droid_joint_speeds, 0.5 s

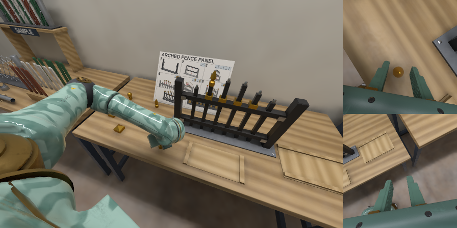R joints 127 96 -73 120 138 -123 -113, 408 -463 394, 50 0 -86, 0 -100 0, 28. L joints 82 51 -100 125 88 -124 1, 437 292 52, 25 43 -87, 87 -50 0, 42. Torso joints 233. Base. Head 35 44. Camera 180 47 551, 59 42 -69, 58 -82 0

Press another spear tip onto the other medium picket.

[0.00, 0.00, 0.00, 0.00, 0.00, 0.00, 0.00, 0.74, -0.12, -0.04, -0.02, -0.11, -0.19, 0.12, -0.07, 0.62, 0.000, 0.000, 0.000, 0.000, 0.00, 0.00]
